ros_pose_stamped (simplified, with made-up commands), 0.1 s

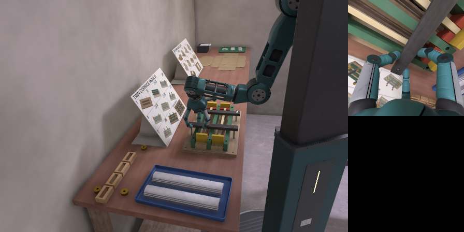R 290 281 87, 0 -2 -100, -87 50 -1, 47, tips 0 -23 153, 32 18 152, -32 18 151. Base. Camera -705 604 701, 86 -18 -47, -24 -97 -8
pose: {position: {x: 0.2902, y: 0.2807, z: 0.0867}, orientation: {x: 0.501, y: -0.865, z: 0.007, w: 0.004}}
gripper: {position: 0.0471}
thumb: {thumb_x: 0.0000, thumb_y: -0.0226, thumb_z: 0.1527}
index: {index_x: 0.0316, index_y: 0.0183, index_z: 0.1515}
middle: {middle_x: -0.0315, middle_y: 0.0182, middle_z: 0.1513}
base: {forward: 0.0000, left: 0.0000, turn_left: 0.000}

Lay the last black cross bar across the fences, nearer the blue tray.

pose: {position: {x: 0.2898, y: 0.2804, z: 0.0773}, orientation: {x: 0.501, y: -0.865, z: 0.007, w: 0.004}}
gripper: {position: 0.0324}
thumb: {thumb_x: 0.0000, thumb_y: -0.0034, thumb_z: 0.1433}
index: {index_x: 0.0237, index_y: 0.0143, index_z: 0.1492}
middle: {middle_x: -0.0254, middle_y: 0.0152, middle_z: 0.1501}
